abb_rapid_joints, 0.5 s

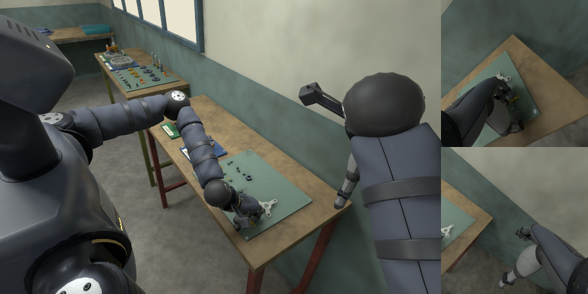R joints 99 60 -62 111 -101 98 -133, 505 -275 356, 0 0 -100, 100 0 0, 96, tips 15 -12 123, 21 106 124, 4 106 125, -13 107 122, -28 104 102. L joints 87 10 -115 107 41 -76 111, 473 -37 0, 0 0 -100, -100 3 0, 17, tips 17 -24 106, 17 -70 108, 6 -43 75, -10 -40 66, -22 -39 59. Torso joints 704. Base. Camera 131 -389 672, 45 67 -60, 83 -56 0
T_ROB_R: MoveAbsJ [99.5,59.9,-62.1,111.1,-101.1,98.2,-133.1], vmax, fine, tool0;
T_ROB_R: g_MoveTo 96.0;
T_ROB_R: Set_thumb [14.9,-12.0,123.1];
T_ROB_R: Set_index [21.1,105.6,124.2];
T_ROB_R: Set_middle [3.9,106.3,125.3];
T_ROB_R: Set_ring [-12.5,106.7,121.6];
T_ROB_R: Set_little [-28.1,104.4,102.2];
T_ROB_L: MoveAbsJ [87.3,9.9,-115.2,106.9,41.4,-75.8,110.8], vmax, fine, tool0;
T_ROB_L: g_MoveTo 17.4;
T_ROB_L: Set_thumb [16.9,-24.3,106.3];
T_ROB_L: Set_index [17.1,-70.1,107.6];
T_ROB_L: Set_middle [6.2,-43.4,74.7];
T_ROB_L: Set_ring [-10.0,-39.9,65.8];
T_ROB_L: Set_little [-21.5,-39.1,59.5];
Set_torso [703.9];
Set_base [0.0,0.0,0.0];

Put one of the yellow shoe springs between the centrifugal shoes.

T_ROB_L: MoveAbsJ [87.2,9.9,-115.1,106.0,41.5,-75.2,110.1], vmax, fine, tool0;
T_ROB_L: g_MoveTo 17.7;
T_ROB_L: Set_thumb [16.5,-23.7,106.3];
T_ROB_L: Set_index [17.1,-70.1,107.5];
T_ROB_L: Set_middle [6.3,-43.5,74.5];
T_ROB_L: Set_ring [-10.0,-39.8,65.8];
T_ROB_L: Set_little [-20.9,-39.5,59.7];
